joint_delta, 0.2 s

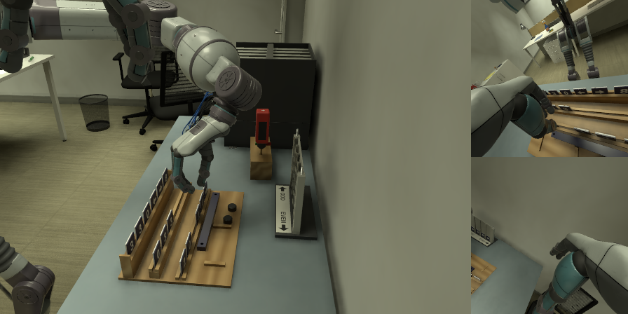R joints 16 124 23 119 102 -57 45, 605 -339 1339, 0 0 -100, 100 0 0, 119, tips 21 -14 152, 30 130 154, 6 130 155. L joints 107 33 -99 88 125 -79 -97, 642 50 947, 1 -2 -100, 81 58 0, 14, tips 21 -41 154, 30 -75 154, 6 -75 155. Torso joints 490. Base. Camera 808 -720 1433, -7 88 -47, 100 8 0

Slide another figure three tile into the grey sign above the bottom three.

R501499500501500500500500t500500500 L499483491510487462447501t500501500i500500500m500500500 B500500500
